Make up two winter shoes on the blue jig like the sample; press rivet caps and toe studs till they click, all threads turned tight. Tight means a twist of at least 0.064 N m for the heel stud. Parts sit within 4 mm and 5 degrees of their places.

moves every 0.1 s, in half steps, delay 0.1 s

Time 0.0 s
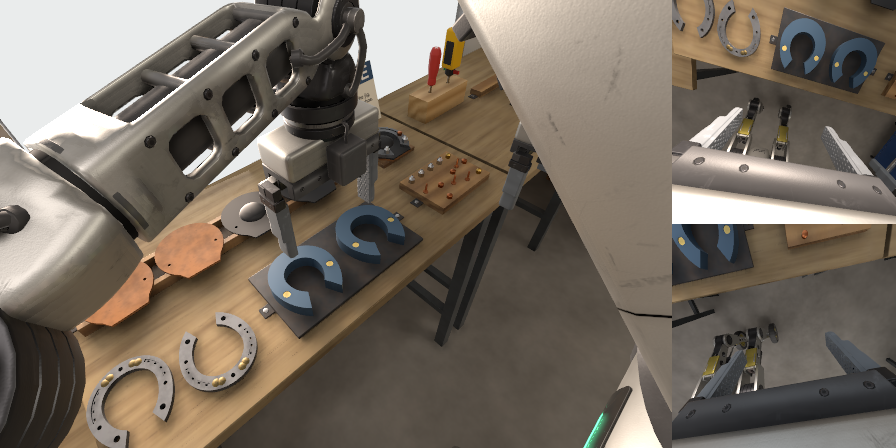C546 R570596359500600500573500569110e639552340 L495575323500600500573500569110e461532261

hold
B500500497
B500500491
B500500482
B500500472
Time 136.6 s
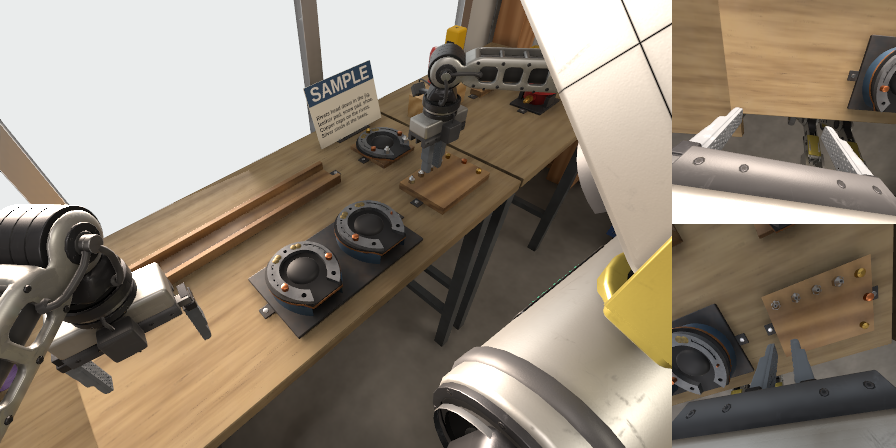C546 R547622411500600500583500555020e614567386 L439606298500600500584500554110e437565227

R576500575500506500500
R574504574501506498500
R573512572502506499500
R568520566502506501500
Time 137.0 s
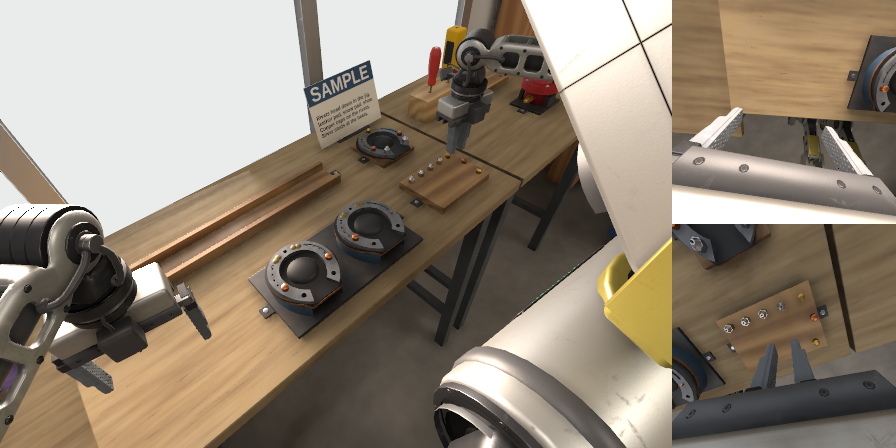C546 R564623427500600499586500552020e621567385 L439606298500600500584500554110e437565227

R546530547500504500500
R524534524
R508522509
R501508502
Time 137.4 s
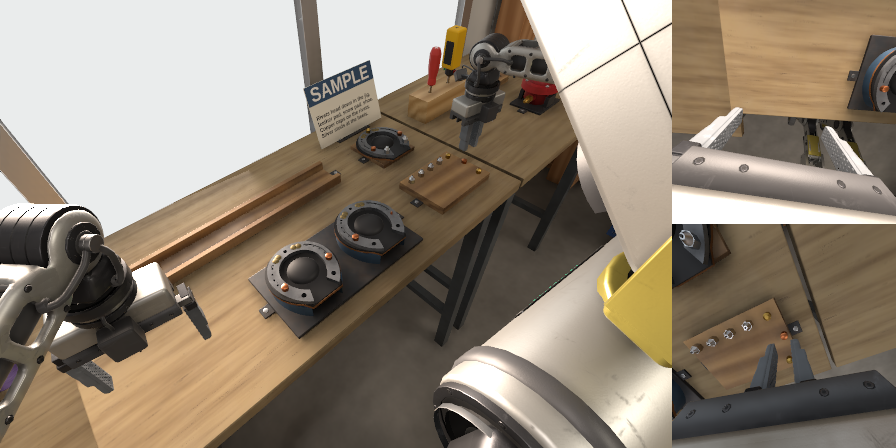C546 R573629436500600499587500550020e623569384 L439606298500600500584500554110e437565227

hold
hold
R499524498
R499546498502502501500
R498548499
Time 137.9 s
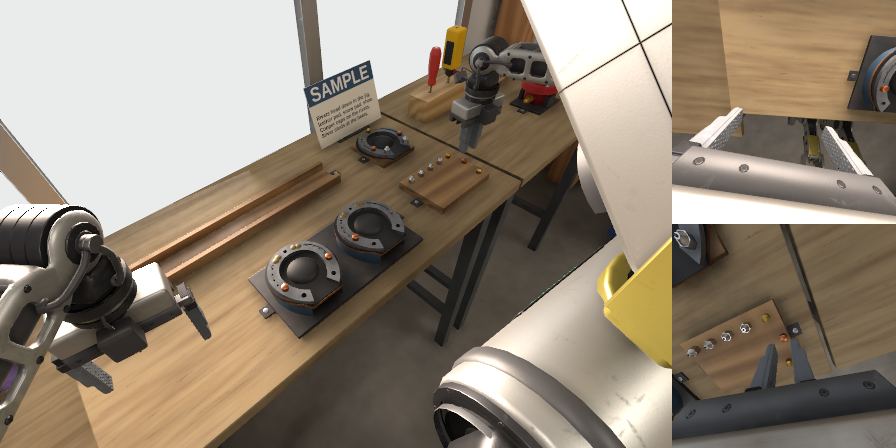C546 R573631436500600500587500550020e623570384 L439606298500600500584500554110e437565227

R500536500500500500500
R500520500
hold
hold
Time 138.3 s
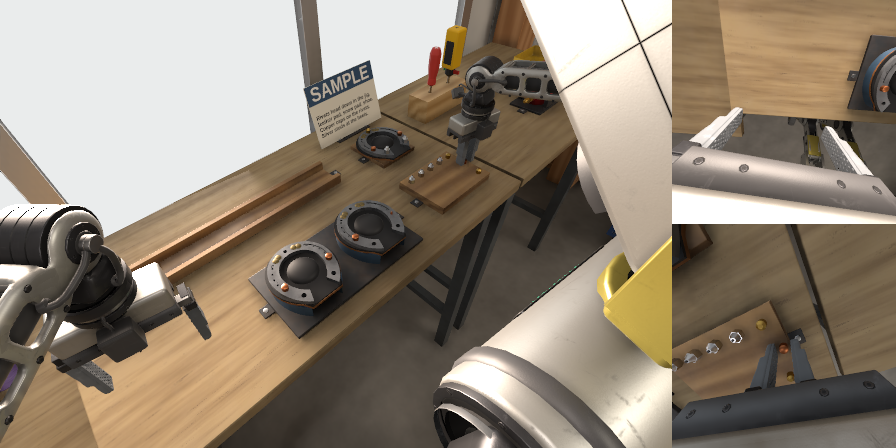C546 R573639436500600500587500549020e622573384 L439606298500600500584500554110e437565227

R500500500500500500480
hold
hold
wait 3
R499472498
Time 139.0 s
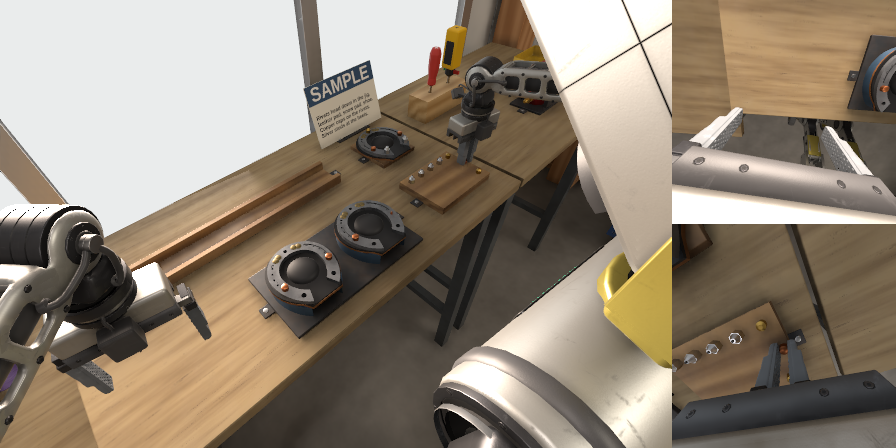C546 R573640436500600500587500549012e622573384 L439606298500600500584500554110e437565227

R495442494
R479426479500498500500
R460428459500496500500
R442450441500494500500e491476503 Le500500500
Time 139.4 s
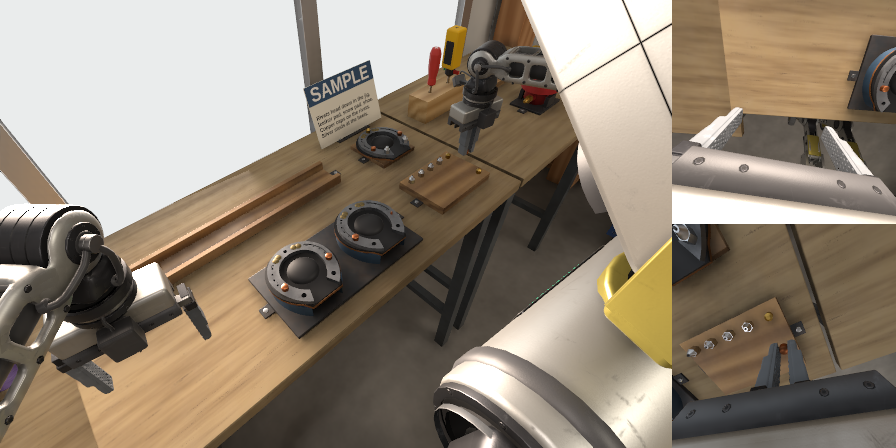C546 R571629434500600500587500550012e623570384 L439606298500600500584500554110e437565227

R429478429498492499500e482484505
R423496423498490499500
R423500423500490500500
R423500423500492500500
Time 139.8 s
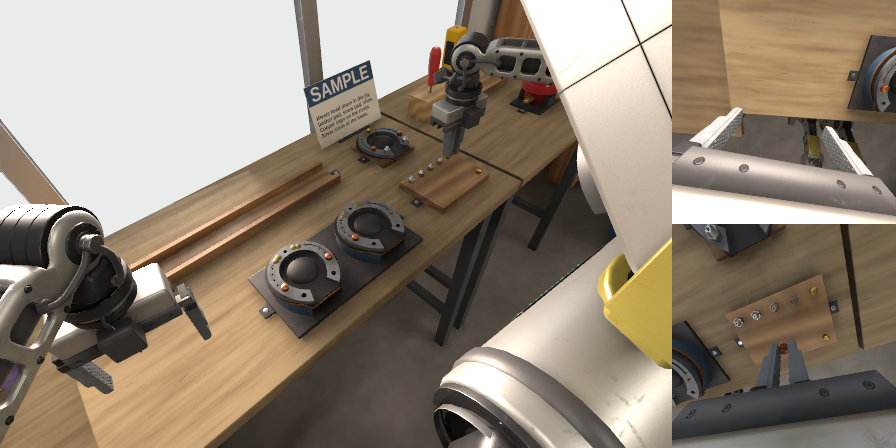C546 R556622419500600500584499555012e620566385 L439606298500600500584500554110e437565227

R423500423500492500500
R423500423498492501500
R423500423498492501500
R425500423500490500500
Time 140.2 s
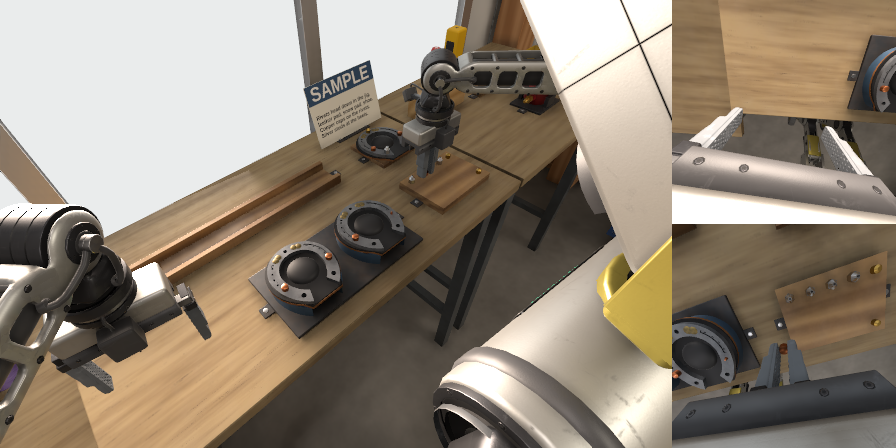C546 R539622402500600500580500560012e610567387 L439606298500600500584500554110e437565227

R427500428500490500500e435494501
R444500444
R461500461499496502500
R481502480
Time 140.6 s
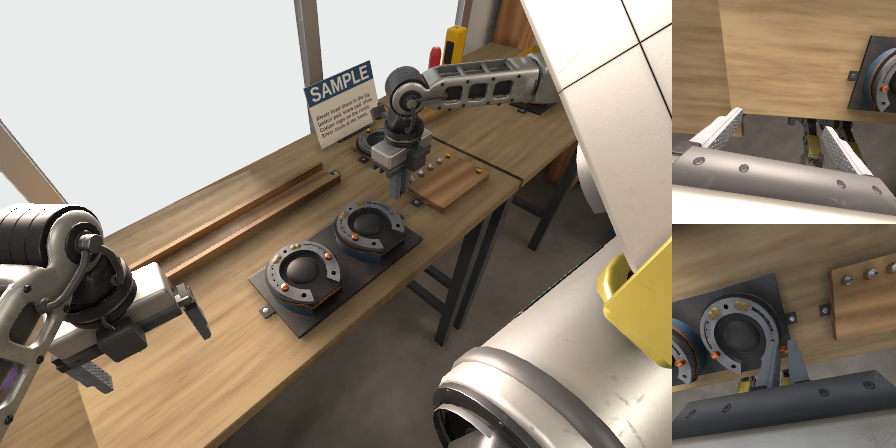C546 R524622387501600500576499565012e596566388 L439606298500600500584500554110e437565227

R493500494
R500500500500500500500
R500500500
R500502500
R500516500
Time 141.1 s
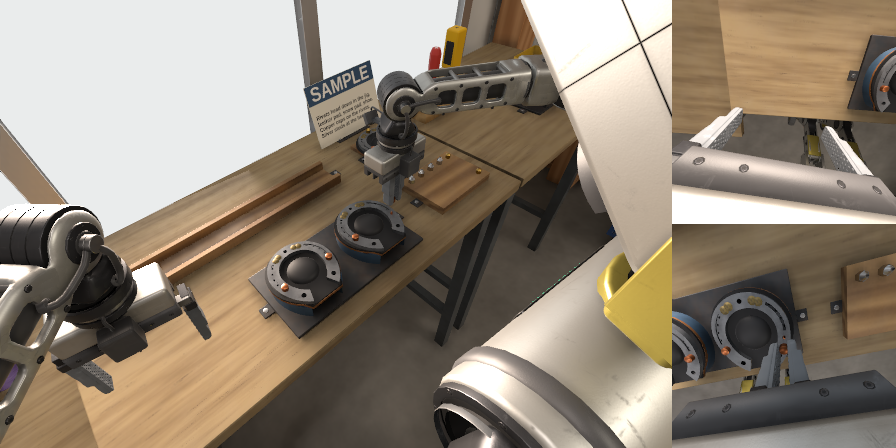C546 R521623384500600500575500566012e594566388 L439606298500600500584500554110e437565227

R502532501
R502534501
R502530499
R500524500
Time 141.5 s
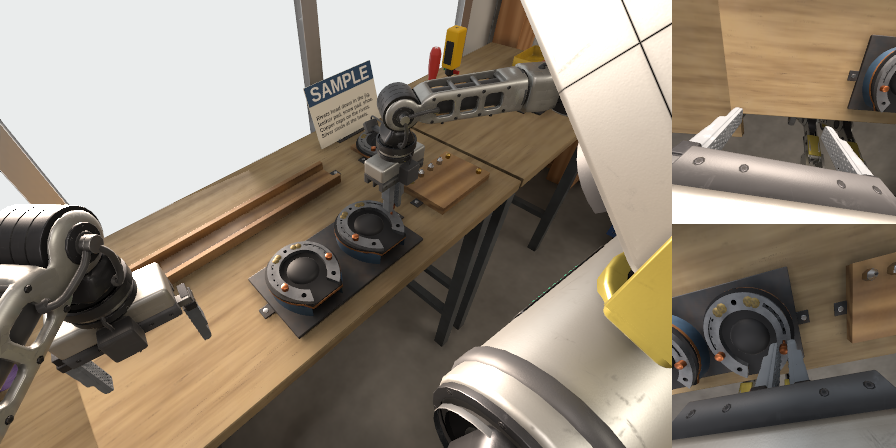C546 R522628384500600500575500566012e594569388 L439606298500600500584500554110e437565227

R500520500
R500512500
hold
hold
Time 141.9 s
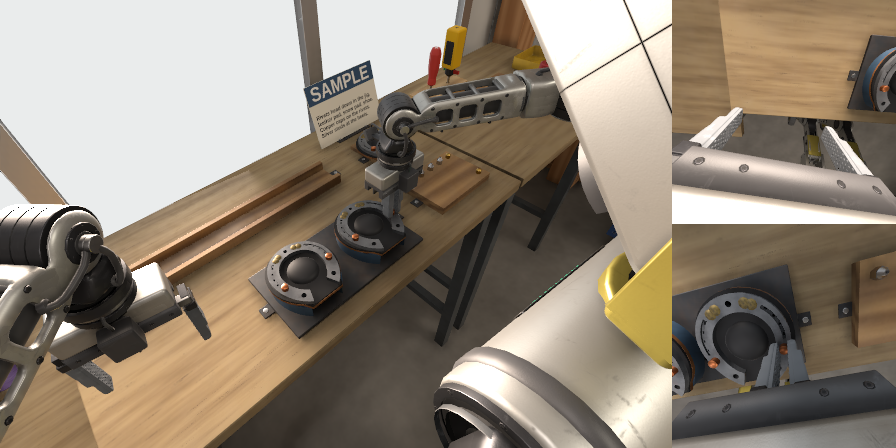C546 R522631384500600500576500566012e594570387 L439606298500600500584500554110e437565227

R500504500
R500502500500500500510
R500502500500500500508
hold
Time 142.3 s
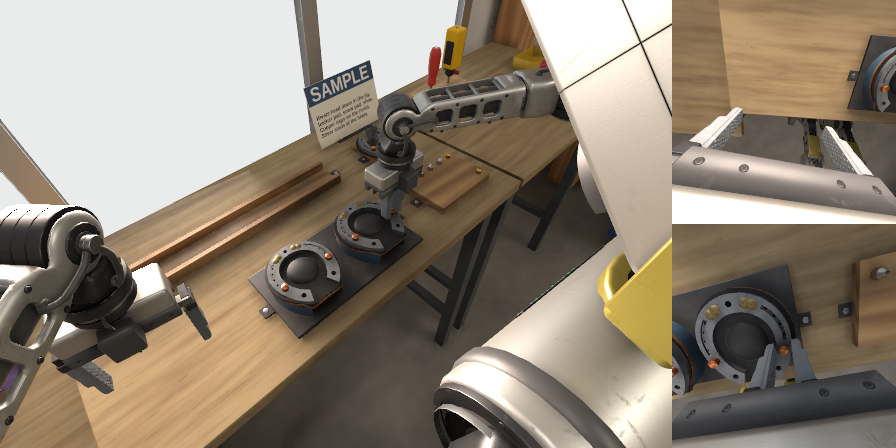C546 R522631384500600500575500566021e593570387 L439606298500600500584500554110e437565227

hold
R500496500
R500488500
R501480498
R502484499
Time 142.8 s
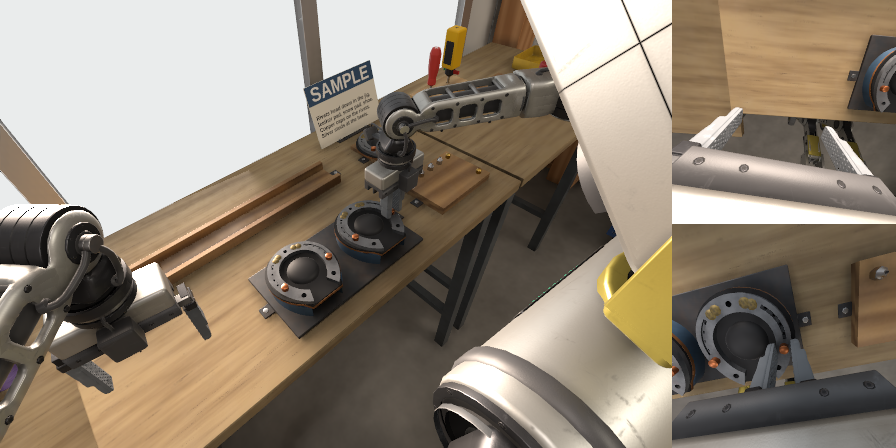C546 R522630384500600500575500566020e594570388 L439606298500600500584500554110e437565227

hold
hold
R498500499500500500480
hold
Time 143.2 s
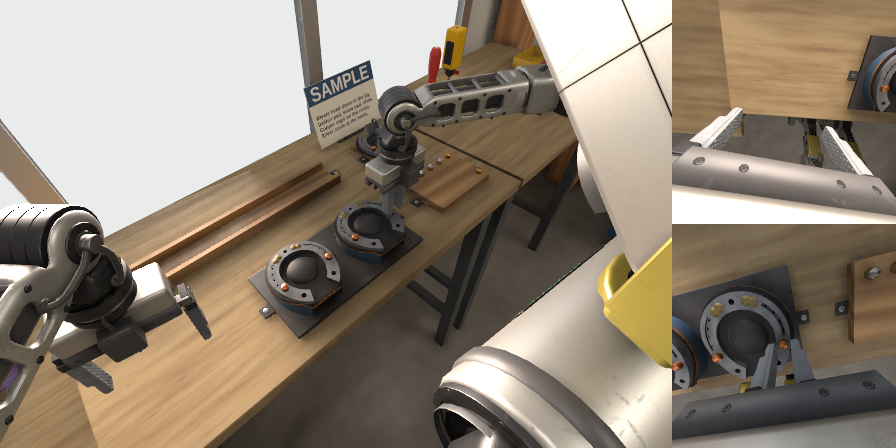C546 R522628384500600500575500566020e594569388 L439606298500600500584500554110e437565227

hold
hold
hold
R499506502
R499514502
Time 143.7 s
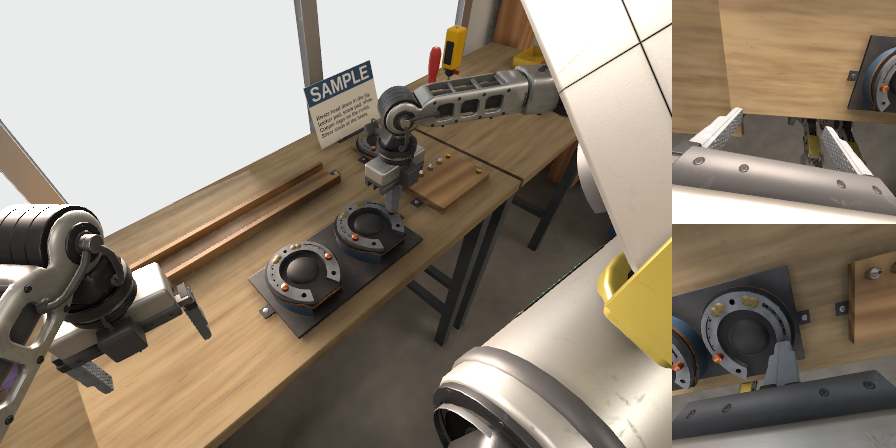C546 R522628384500600500576500566000e594569388 L439606298500600500584500554110e437565227

R500520500
R502526499
R502534499499500498500
R502540499
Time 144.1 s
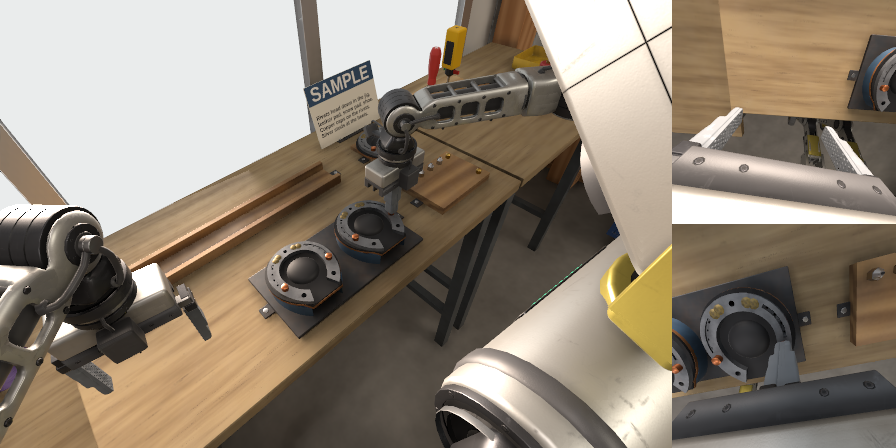C546 R521629384499600501576500566000e594570387 L439606298500600500584500554110e437565227

R502542499
hold
hold
R502518499
R504494501
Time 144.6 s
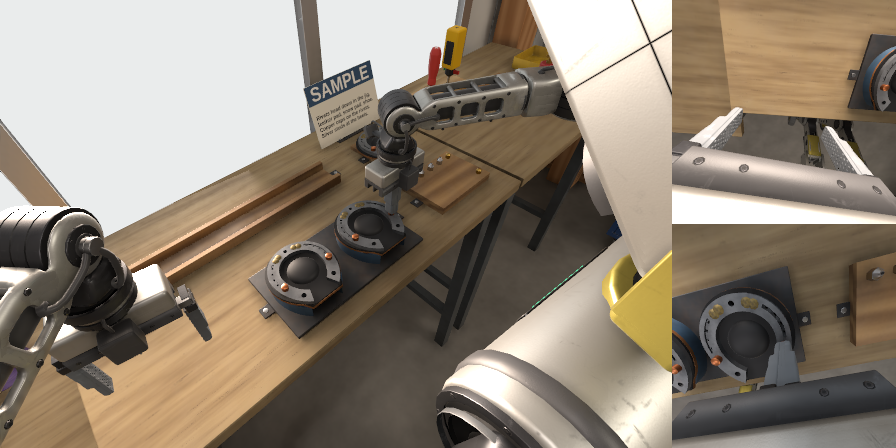C546 R521630384499600501576500566000e593570387 L439606297500600500584500554110e437565227

R509474505
R517460511500500500519
R541468529500502500500
R565484547
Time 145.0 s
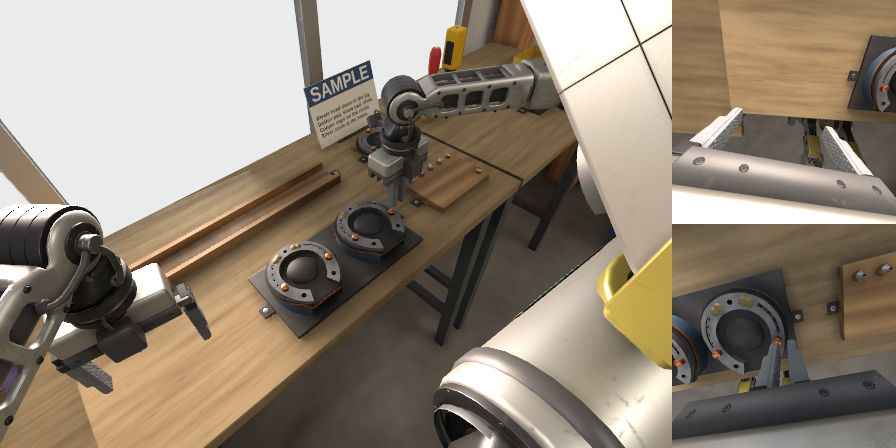C546 R524624386501600500575499566019e595568388 L439606298500600500584500554110e437565227

R581492557500502500500
R584496561500502500500e578490492
R582500560500504500500
R582502560
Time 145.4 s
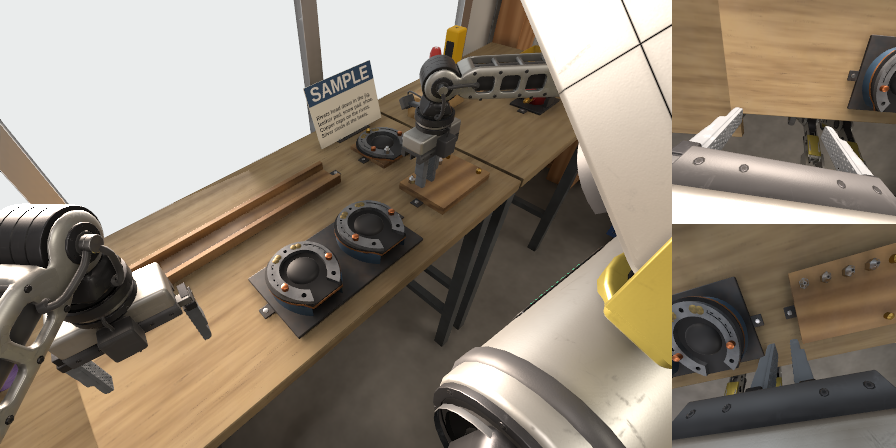C546 R542622399500600500577500564019e611566387 L439606298500600500584500554110e437565227

R584502561500502500500
R584500561500502500500
R582500560500504500500
R582502560
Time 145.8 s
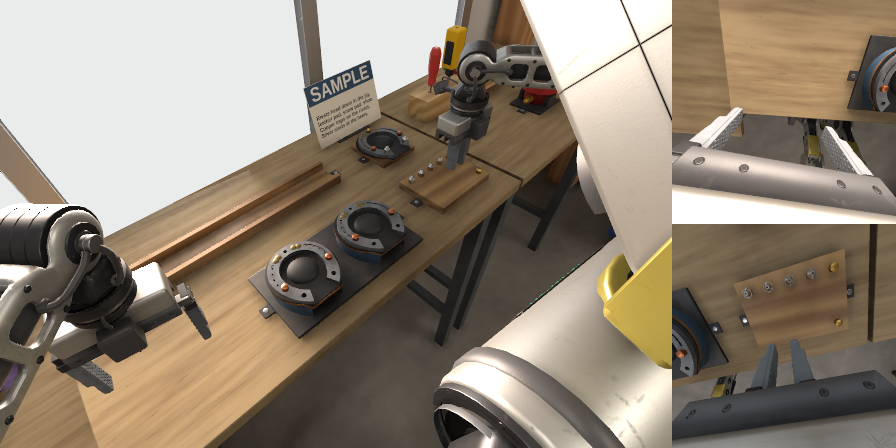C546 R561622412500600500578500562019e625567383 L439606298500600500584500554110e437565227

R579512557501502498500
R573522551501502498500
R548530535
R524534518502502501500
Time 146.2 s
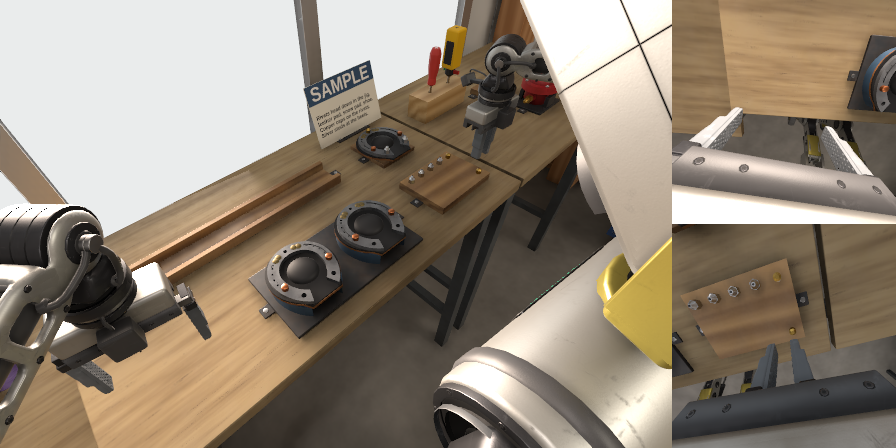C546 R577626423500600500579500561019e633568380 L439606298500600500584500554110e437565227

R508522507
R502508501
hold
hold
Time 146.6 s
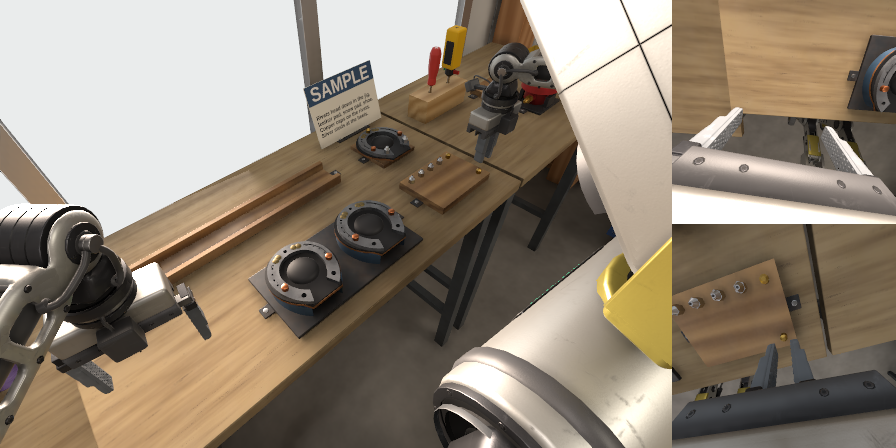C546 R579630425500600500580500560019e635569379 L439606298500600500584500554110e437565227

R500524500
R500546500
R500546500498500499500
R500534500
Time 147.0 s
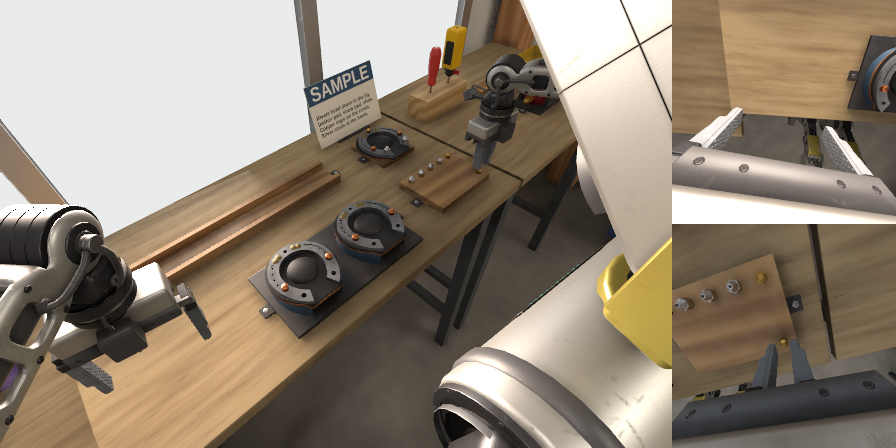C546 R579636425500600500580500560019e634571379 L439606298500600500584500554110e437565227

R500518500
hold
hold
R498500499500500500481
hold
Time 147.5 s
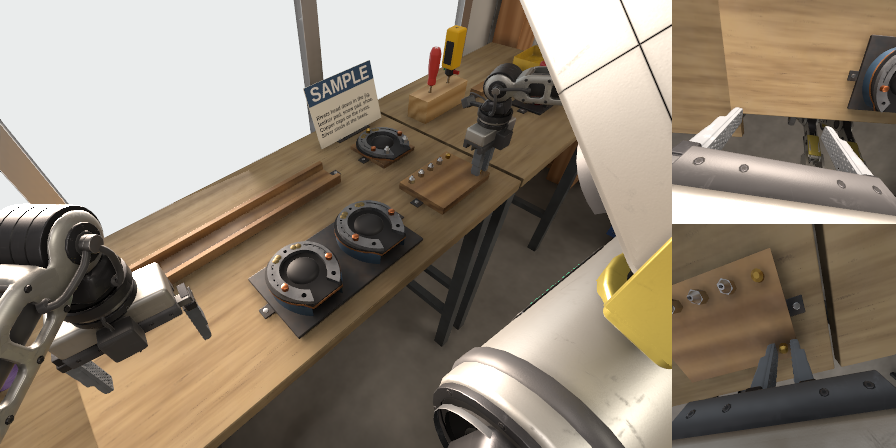C546 R579639425500600500580500560019e634572379 L439606298500600500584500554110e437565227

hold
hold
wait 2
R500474500e502482501
R495446496e502474501
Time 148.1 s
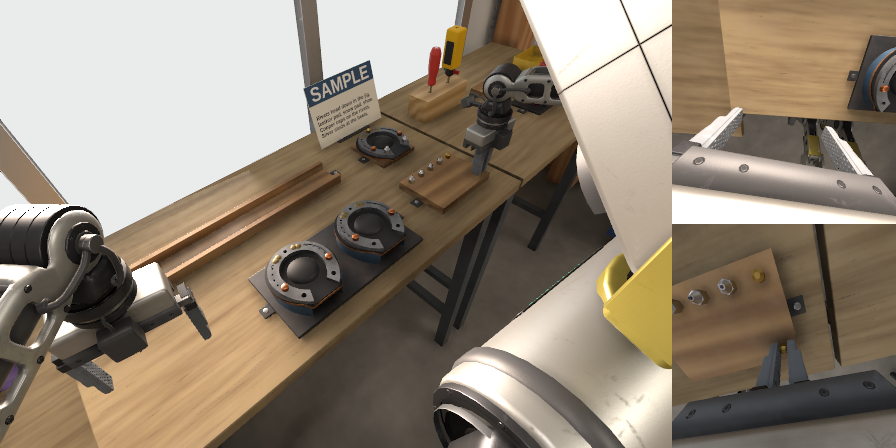C546 R579639425500600500580500560011e633572380 L439606298500600500584500554110e437565227

R477430487e495478503
R455430474
R432450461500498500500
R416476452
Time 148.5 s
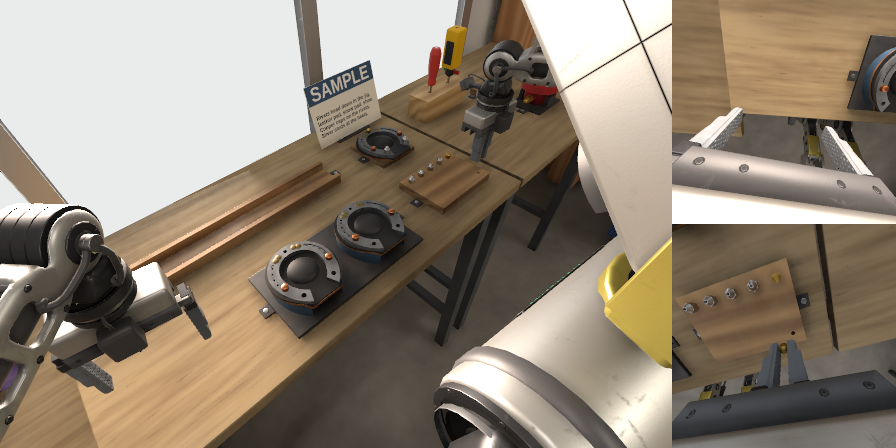C546 R574626422500600500580500560011e632567380 L439606298500600500584500554110e437565227

R409492448500498500500
R409498448500498500500
R409502448500498500500
R409502448
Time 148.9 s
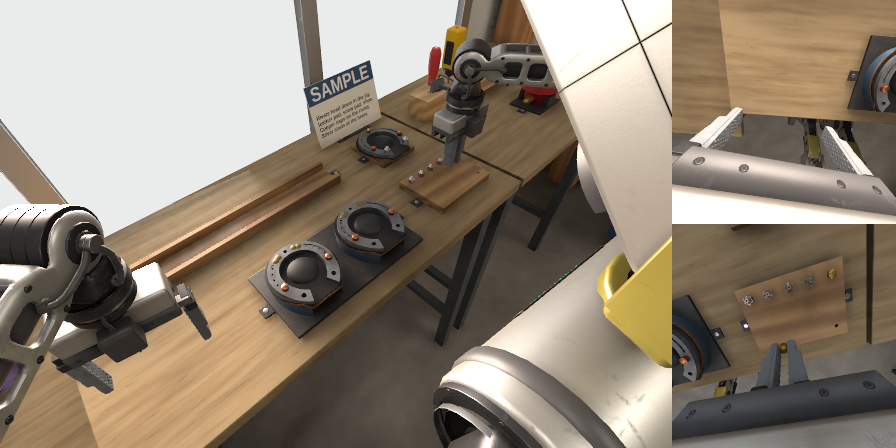C546 R554622411501600500579500562011e621567385 L439606298500600500584500554110e437565227

R408500445500498500500
R408500445
R409500448499498502500e417492505
R409500450
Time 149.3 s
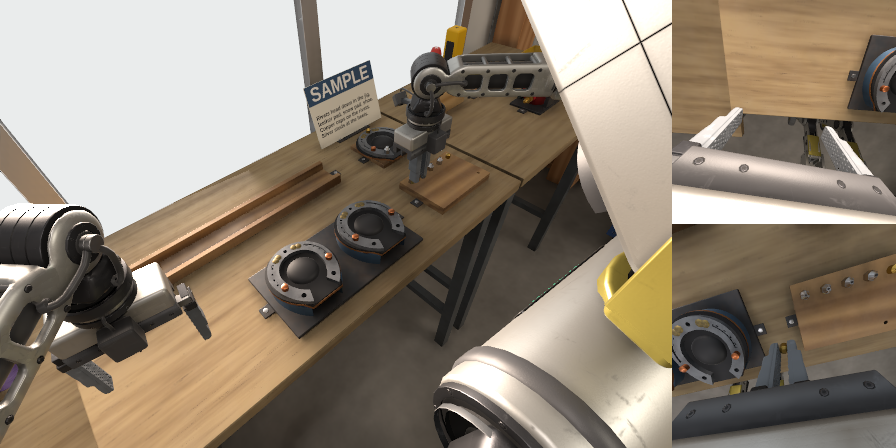C546 R534622399501600500578499563011e605567388 L439606298500600500584500554110e437565227

R409498448
R410500446500498500500
R409500448
R409500448499498502500
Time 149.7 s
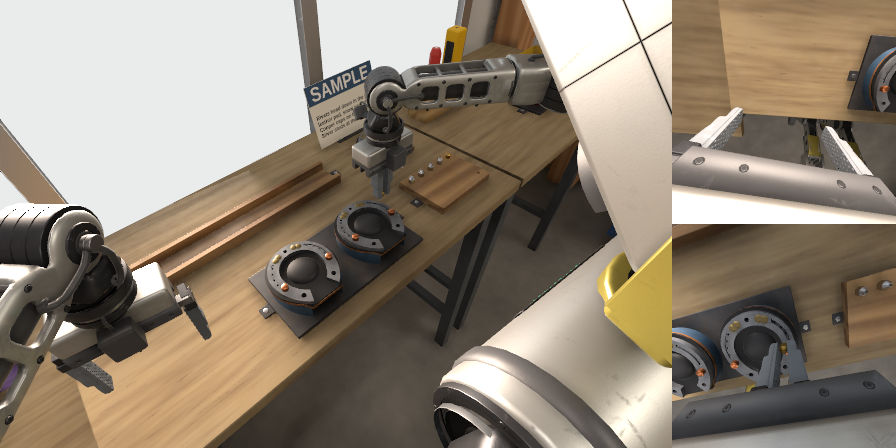C546 R514622388501600500577499563011e586566386 L439606298500600500584500554110e437565227

R409500448499498502500
R409500448
R409500448500498500500
R409500448
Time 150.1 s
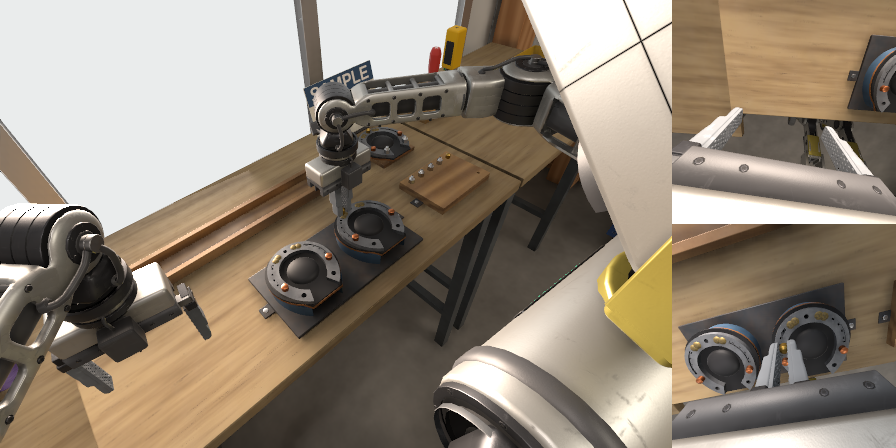C546 R494622376501600499577500564011e566567380 L439606298500600500584500554110e437565227

R411500448501498502500
R417500450501498502500
R434500462
R454500474
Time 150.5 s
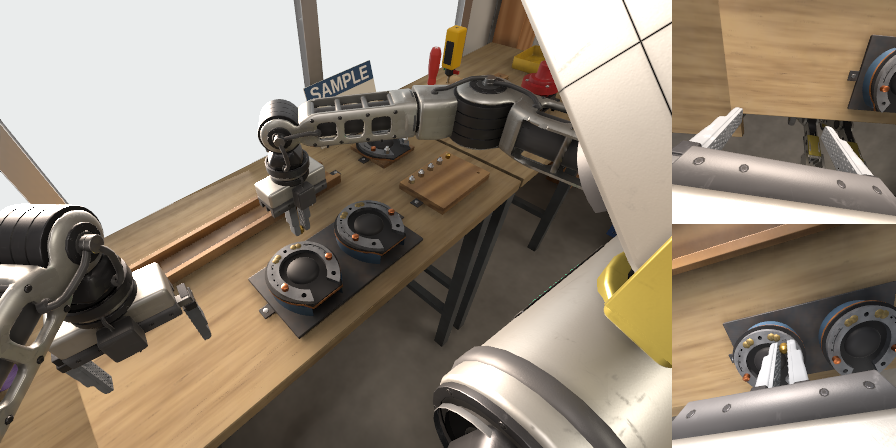C546 R474623365501600500576500565011e546567365 L439606298500600500584500554110e437564227

R476500489
hold
hold
hold
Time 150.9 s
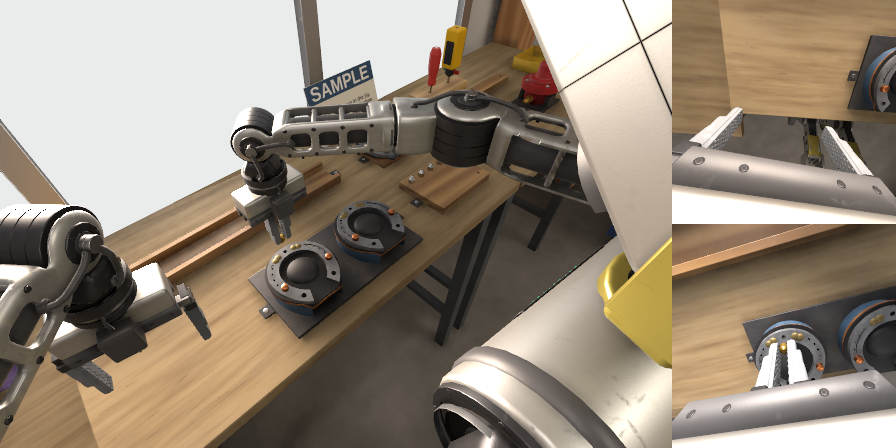C546 R468623361500600500576500565011e540567358 L439606298500600500584500554110e437565227

R500522500
R499544498500498500500
R499546498
R500532500
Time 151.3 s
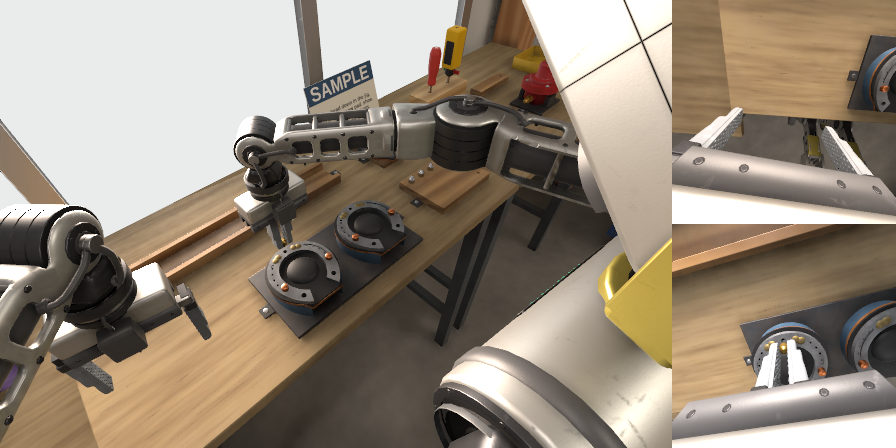C546 R468627361500600500575500566011e540570358 L439606298500600500584500554110e437565227

R500516500
R500506500
hold
hold
R500504500
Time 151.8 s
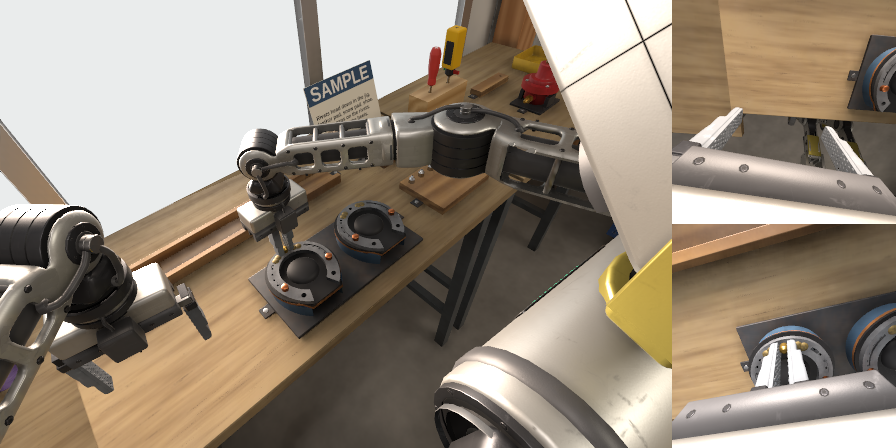C546 R468631361500600500575500566011e540571358 L439606298500600500584500554110e437564227

R500500500500500500510
R500500500500500500508
hold
hold
R500498500
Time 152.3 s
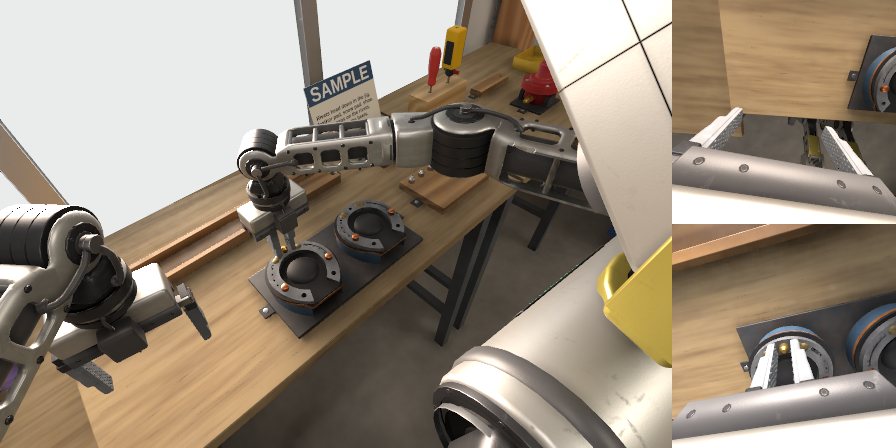C546 R468631361500600500575500566019e540571358 L439606298500600500584500554110e437565227

R500488500
R500478500
R500482500
hold
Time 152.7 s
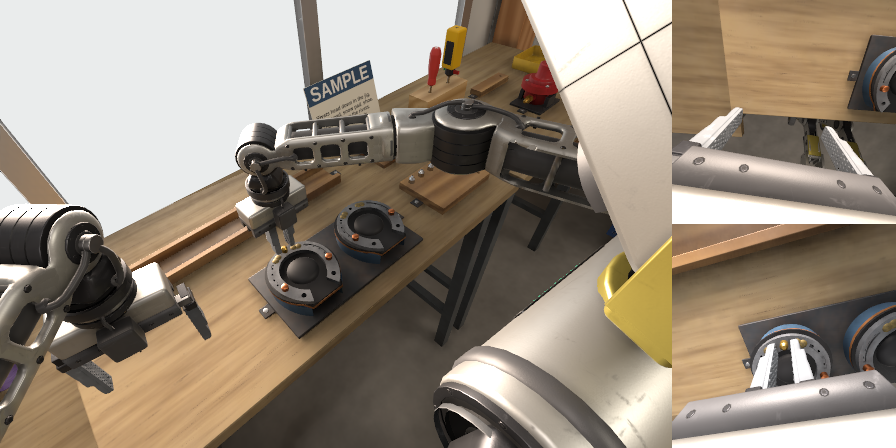C546 R468628361500600500575500566019e540570358 L439606298500600500584500554110e437565227

hold
R502500501500500500481
hold
R500500500
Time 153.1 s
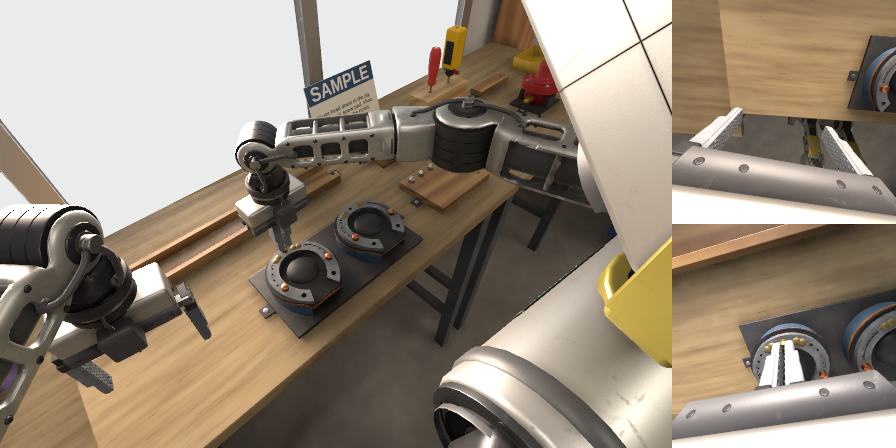C546 R468628361500600500575500566000e540570358 L439606298500600500584500554110e437565227

hold
hold
R500506500
R500514500
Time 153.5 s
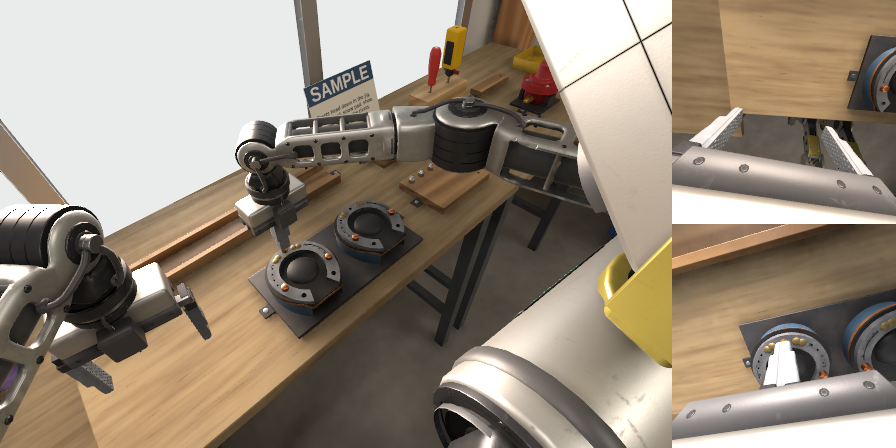C546 R468628361500600500575500566000e540570358 L439606298500600500584500554110e437565227

R500520500
R500524500
R500532500
R500538500
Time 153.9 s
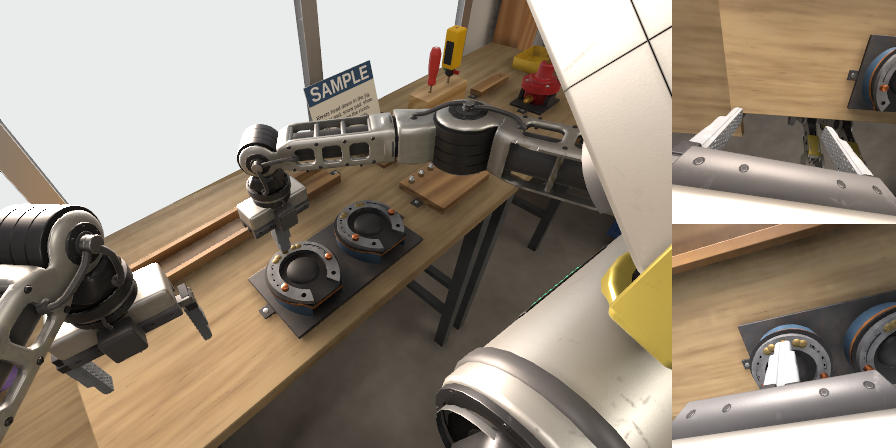C546 R468629361499600500575500566000e540570358 L439606298500600500584500554110e437564227

R500540500
hold
hold
R500514500
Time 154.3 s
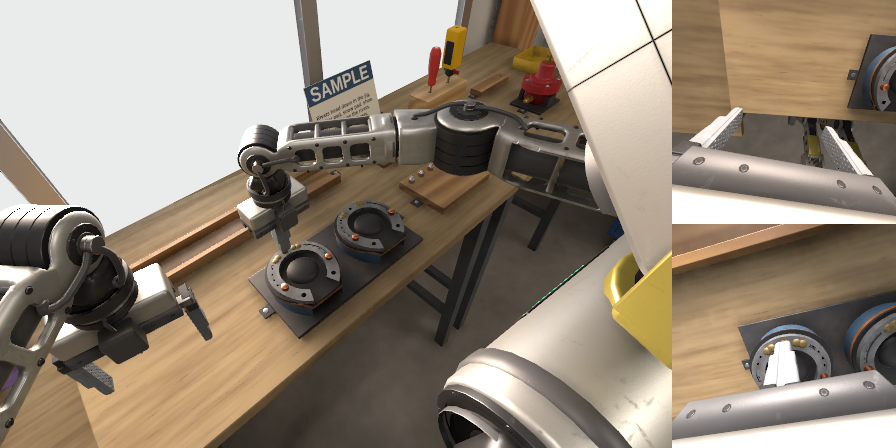C546 R468629361499600501575500566000e540571358 L440606298500600500584500554110e437564227

R501490502
R508472509499502498500
R522462517500502500519
R547472537500504500500
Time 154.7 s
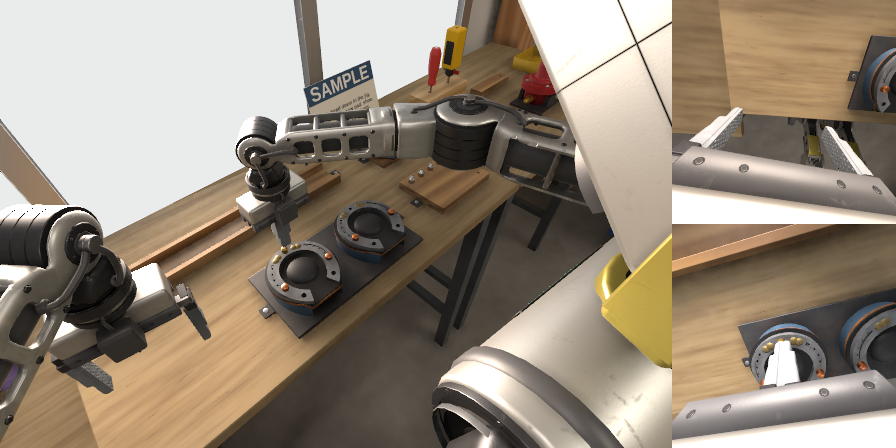C546 R469625362500600500576500566000e541569359 L439606298500600500584500554110e437565227

R570486560500506500500
R581496570500506500500
R583498571500508500500
R583500571500508500500
